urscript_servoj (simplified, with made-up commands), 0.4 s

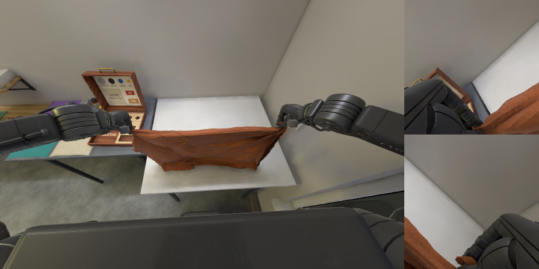R joints 115 90 -123 136 -128 59 -123, 431 -315 1193, 5 0 -100, 100 0 5, 0, tips 14 28 105, 17 41 105, 3 40 106, -10 38 102, -24 75 92. L joints 112 76 -121 141 46 -65 76, 431 245 1192, 4 0 -100, -100 0 -4, 0, tips 12 -30 105, 17 -42 105, 3 -37 104, -11 -38 102, -23 -40 92. Torso joints 938. Base. Head -3 56. Camera 127 -4 1595, 55 -3 -83, -5 -100 0
right: servoj([2.0143, 1.5733, -2.1432, 2.3785, -2.2423, 1.0331, -2.1427])
right: rq_move(255)
right: set_thumb([0.014, 0.028, 0.105])
right: set_index([0.017, 0.041, 0.105])
right: set_middle([0.003, 0.040, 0.106])
right: set_ring([-0.010, 0.038, 0.102])
right: set_little([-0.024, 0.075, 0.092])
left: servoj([1.9524, 1.3222, -2.1176, 2.4526, 0.8096, -1.1407, 1.3331])
left: rq_move(255)
left: set_thumb([0.012, -0.030, 0.105])
left: set_index([0.017, -0.042, 0.105])
left: set_middle([0.003, -0.037, 0.104])
left: set_ring([-0.011, -0.038, 0.102])
left: set_little([-0.023, -0.040, 0.092])
set_torso([0.938])
set_base([0.000, 0.000, 0.0000])
set_head([-0.0517, 0.9791])

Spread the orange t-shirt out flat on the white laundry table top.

right: servoj([2.0122, 1.5622, -2.1449, 2.3658, -2.2389, 1.0275, -2.1431])
right: set_thumb([0.014, 0.050, 0.097])
right: set_index([0.016, 0.030, 0.100])
right: set_middle([0.004, 0.034, 0.102])
right: set_ring([-0.010, 0.039, 0.102])
right: set_little([-0.023, 0.075, 0.092])
left: servoj([1.9500, 1.3126, -2.1173, 2.4404, 0.8135, -1.1356, 1.3313])
left: set_thumb([0.015, -0.050, 0.097])
left: set_index([0.016, -0.031, 0.100])
left: set_middle([0.004, -0.035, 0.103])
set_base([-0.113, 0.001, 0.0000])
